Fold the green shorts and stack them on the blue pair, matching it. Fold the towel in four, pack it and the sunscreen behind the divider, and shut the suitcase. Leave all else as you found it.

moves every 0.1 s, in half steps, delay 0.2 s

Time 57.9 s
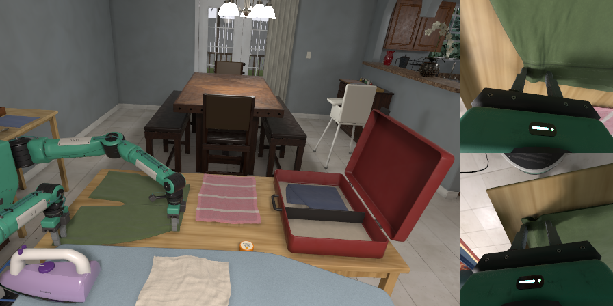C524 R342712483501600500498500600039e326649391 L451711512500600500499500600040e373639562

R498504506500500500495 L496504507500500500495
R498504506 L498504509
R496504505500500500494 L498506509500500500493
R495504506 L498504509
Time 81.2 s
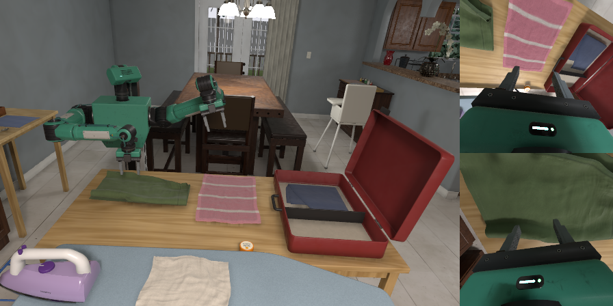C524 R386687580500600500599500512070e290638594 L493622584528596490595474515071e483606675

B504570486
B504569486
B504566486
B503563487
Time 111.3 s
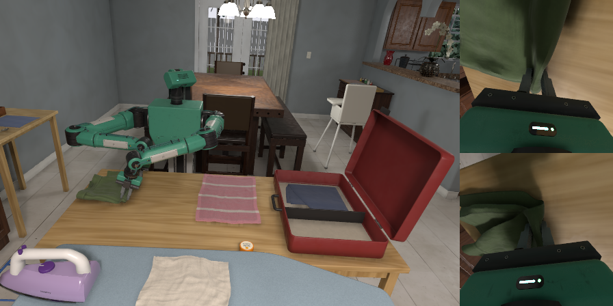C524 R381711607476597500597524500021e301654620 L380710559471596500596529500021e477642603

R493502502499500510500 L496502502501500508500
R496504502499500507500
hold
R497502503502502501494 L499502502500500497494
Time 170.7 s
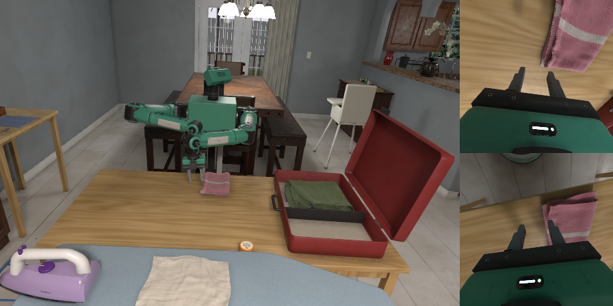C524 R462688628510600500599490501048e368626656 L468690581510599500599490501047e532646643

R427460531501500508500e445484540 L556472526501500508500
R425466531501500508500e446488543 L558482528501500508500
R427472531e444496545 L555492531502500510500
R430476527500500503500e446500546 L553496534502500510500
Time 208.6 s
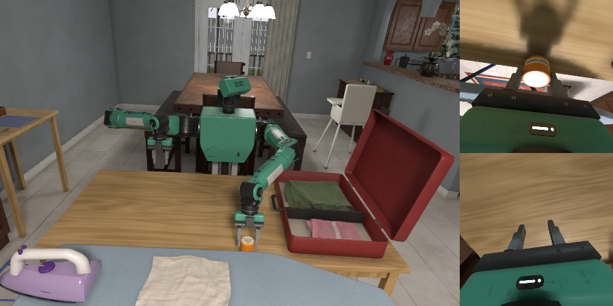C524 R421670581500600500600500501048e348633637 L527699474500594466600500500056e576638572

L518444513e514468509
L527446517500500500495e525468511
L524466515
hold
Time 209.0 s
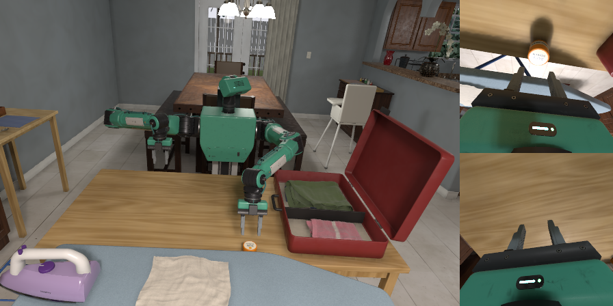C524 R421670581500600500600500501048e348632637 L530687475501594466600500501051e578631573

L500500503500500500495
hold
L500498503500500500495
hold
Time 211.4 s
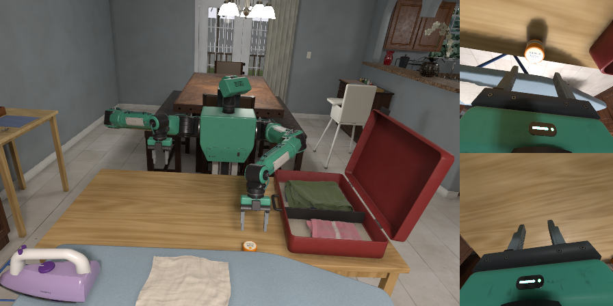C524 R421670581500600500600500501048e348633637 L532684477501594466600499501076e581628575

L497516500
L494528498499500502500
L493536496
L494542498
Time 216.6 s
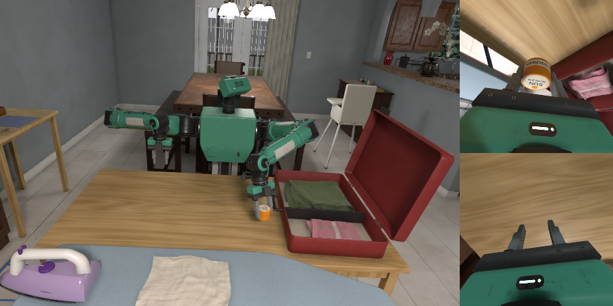C524 R421670581500600500600500501048e348633637 L545680498520594472581500559055e595616582

L547488516500468500500
L548490514500468500500
L548494514500468500500
L548496514500468500500
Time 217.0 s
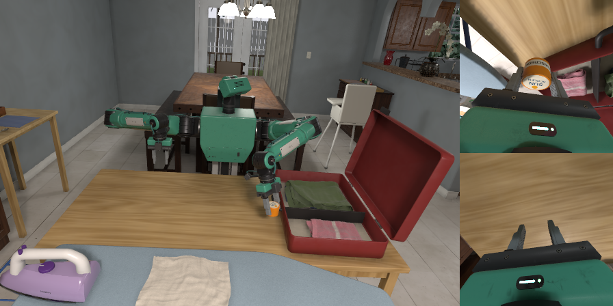C524 R421670581500600500600500501048e348633637 L555677501526594478564500577055e599613584

L549498513500468500500
L552498512500466500500e512498505
L553500511500468500500e512500505
L555498509500468500500e513502506
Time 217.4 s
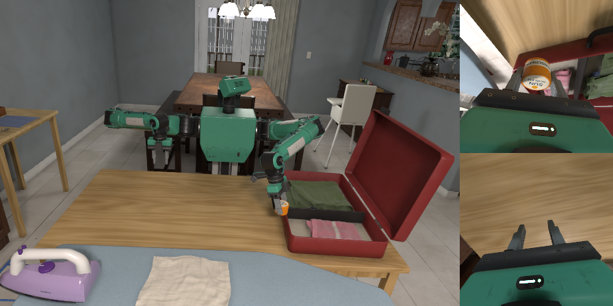C524 R421670581500600500600500501048e348633637 L565677504531594485544500590055e603613586

L555500509500468500500e513506503
L553498508500468500500e512506502
L550504508500470500500e510510501
L543520505500476500500e508518496
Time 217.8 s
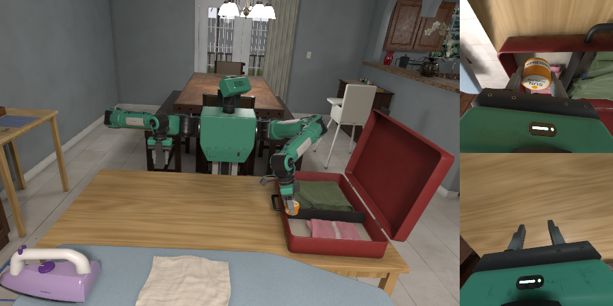C524 R421670581500600500600500501048e348632637 L576677505533594493521500598055e607612588

L536538504500484500500e509522495
L527546502500490500500
L520540504500492500500
L510524503
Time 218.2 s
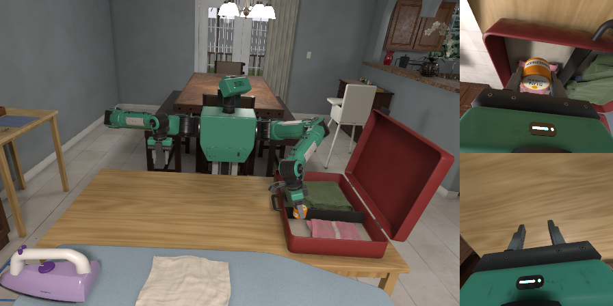C524 R421670581500600500600500501048e348632637 L585683506534594498506500600055e610615588

L503508503
hold
hold
hold
hold
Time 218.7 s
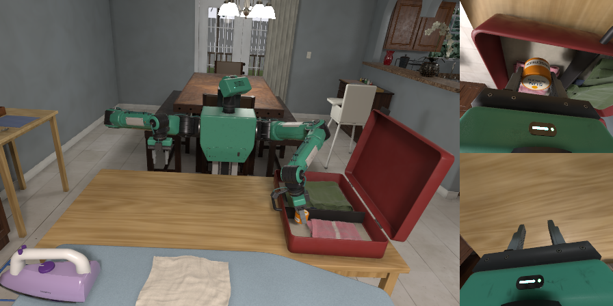C524 R421670581500600500600500501048e348632637 L586688506534594499503500600055e611618588

hold
L499496502
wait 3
L503512503
L503528503
L503540503
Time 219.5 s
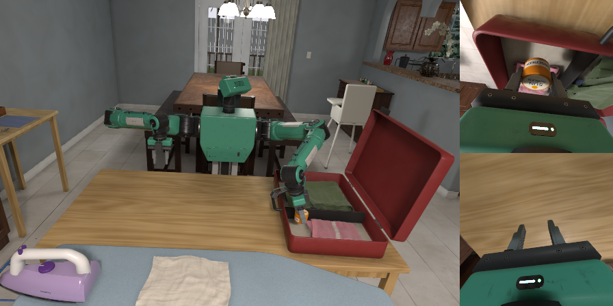C524 R421670581500600500600500501048e348632637 L586688506534594499503500600055e611618587

L503542503
L503542503
L503540503497500500500
L503536503e506536492
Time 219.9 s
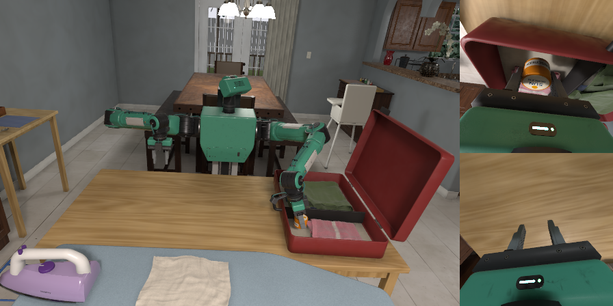C524 R421670581500600500600500501048e348632637 L587695506534594499503500600055e611622586

L503530503e505532494
L503518503
L502504501
L500498503
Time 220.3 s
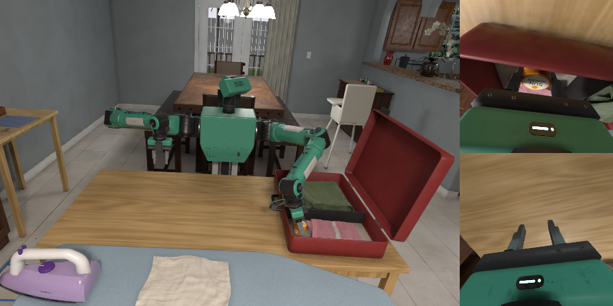C524 R421670581500600500600500501048e348633637 L587704506534594499503501600055e613628586

hold
hold
L502500501
L502504501
L500506503
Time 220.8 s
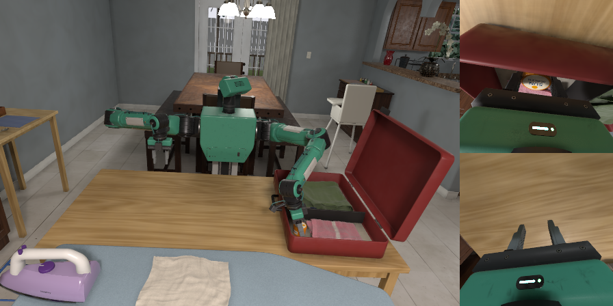C524 R421670581500600500600500501048e348633637 L587705506534594498503501600055e613628586

L500504503
L500504503
L502504501
L502506501
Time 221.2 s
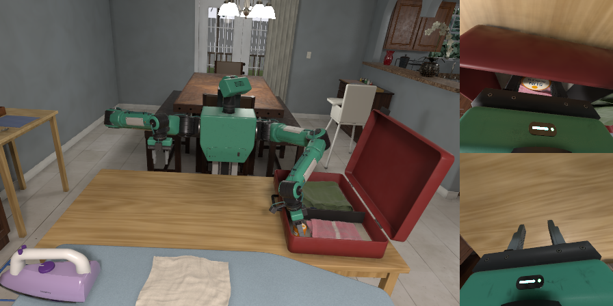C524 R421670581500600500600500501048e348633637 L587706506534594498503501600055e613629585

L502498501
hold
hold
hold
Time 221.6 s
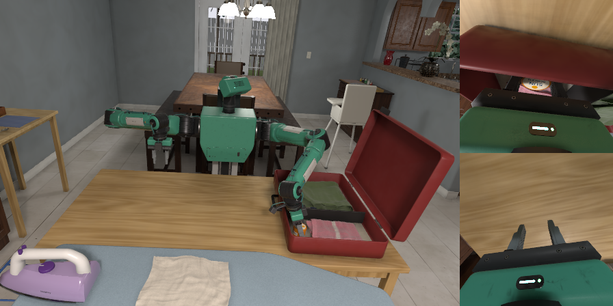C524 R421670581500600500600500501048e348633637 L587706506534594499503500600055e613629585

hold
hold
L500498503500500500513
hold
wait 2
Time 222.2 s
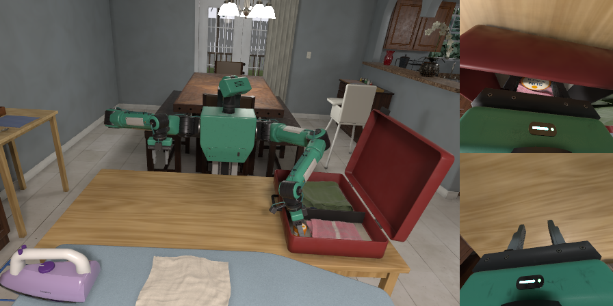C524 R421670581500600500600500501048e348633637 L587706506534594499503500600067e613629585

L502498501500500500508
hold
hold
L499482502
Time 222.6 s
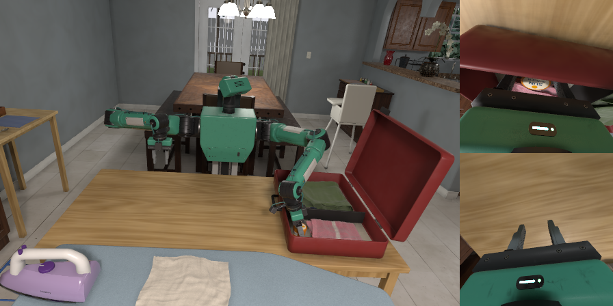C524 R421670581500600500600500501048e348633637 L587706506534594499503500600076e613629585

L496462502500500500504
L496440502
L497428503502502501500
L499416507502514504500e507464516
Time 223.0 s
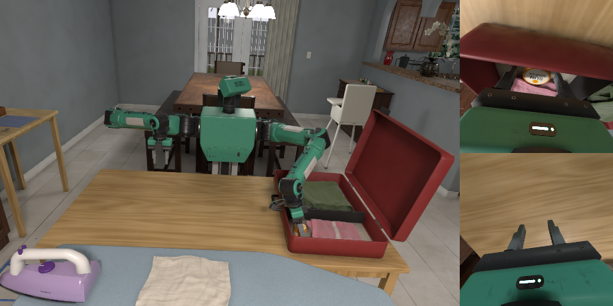C524 R421670581500600500600500501048e348633637 L587701506534594499503500600080e613627586

L503410513499526507500e522458526
L508412525499532510500e537462536
L513414534499534510500e545468543
L515420541501536508500e550474550
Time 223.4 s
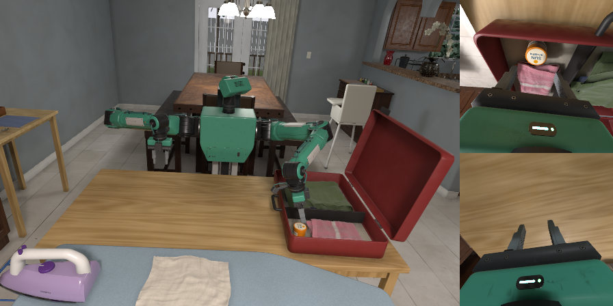C524 R421670581500600500600500501048e348633637 L586683508530595495516501599080e616620590

L514428546501536508500e550480550
L514440546502536510500
L514450543502534510500
L514456543502534510500
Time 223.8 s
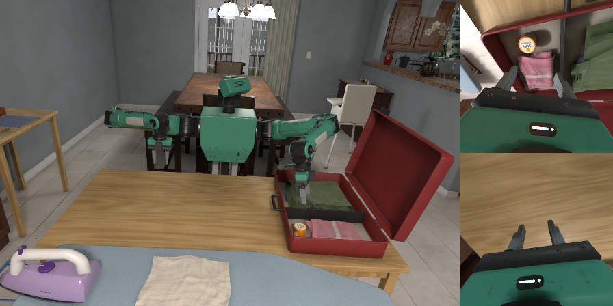C524 R421670581500600500600500501048e348632637 L589666518520597487544503590080e629613603

L514460543504534511500
L514462543504536511500
L515464541504534511500
L517466543502534510500e530504536
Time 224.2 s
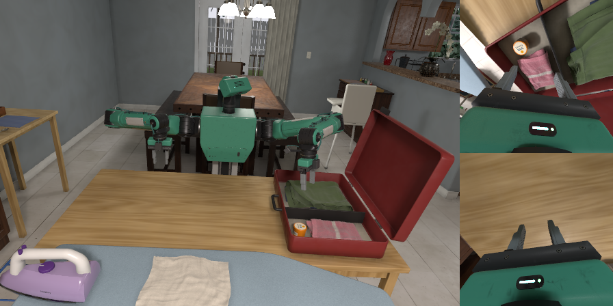C524 R421670581500600500600500501048e348633637 L592658525510598485563505577080e636613610

L517466543502534510500
L515468544504536511500
L517470545505534509500
L518472547504534508500
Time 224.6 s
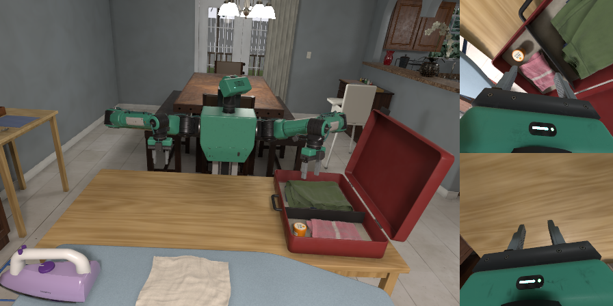C524 R421670581500600500600500501048e348632637 L595651534498599486581510558080e644615619

L518474547502534510500
L521478546504534511500
L521480549504536511500
L521482549504536511500
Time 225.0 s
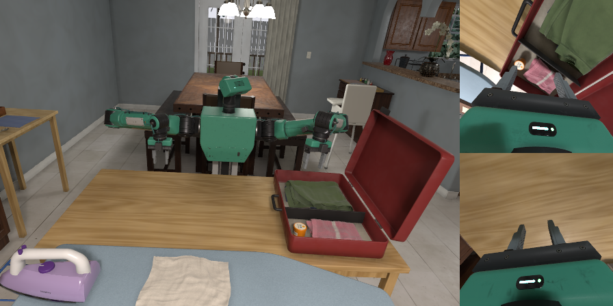C524 R421670581500600500600500501048e348632637 L599646544488599489592515536080e649618626

L521484549504534508500e517512530
L520490545504530508500e513510524
L518492541504528508500e513512522
L514496533503522505500
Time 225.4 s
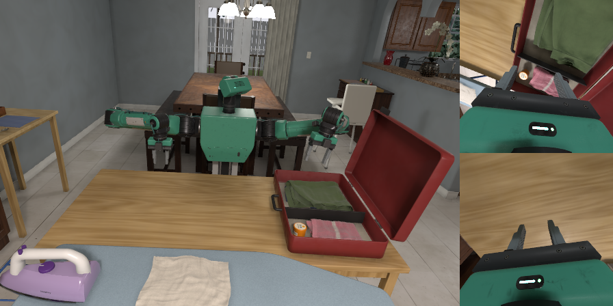C524 R421670581500600500600500501048e348633636 L604643554479598496597522512080e654622633

L512496526502516504500
L506498515500510503500
L502498507
hold
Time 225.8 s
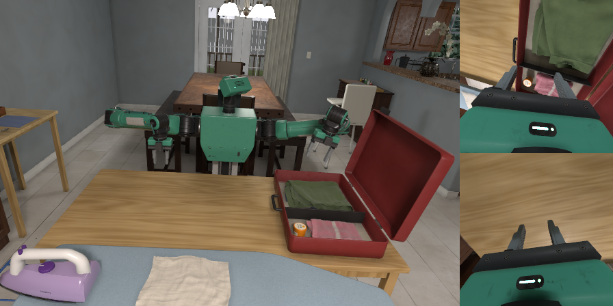C524 R421670581500600500600500501048e348632636 L607642560474597501597526498080e656625637

hold
R499496502 L499496502
R500490503 L499490502
R500482503e501482498 L499480502e498480496
R499472502e501470498 L500472503e498468499
R499462502e500464497 L500462503e500462497
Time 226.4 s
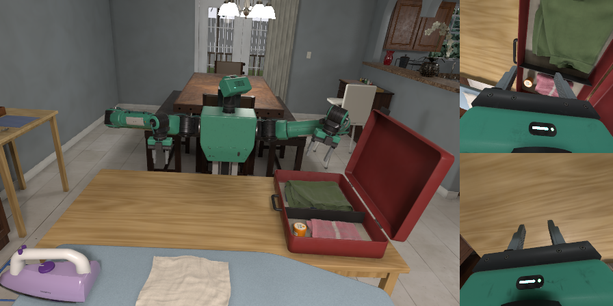C524 R421668581500600500600500501048e348631636 L607641560474596501596526497080e657624637

R500456503e501460496 L500456503e498458496
R500448503e503452497 L499446502e497452495
R500450503e503456497 L500450503e497456495
R499454502e501460496 L500454503e498458496
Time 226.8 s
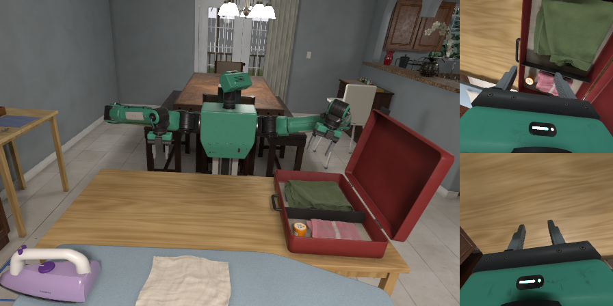C524 R421661581500600500600500501048e348625636 L607633560474596501596526497080e657617638

R499458502e500458497 L500458503e498458496
R499458502e501456498 L499458502e498456496
R500456503e501458498 L499456502e498456496
R500458503e501458496 L500458503e498458496
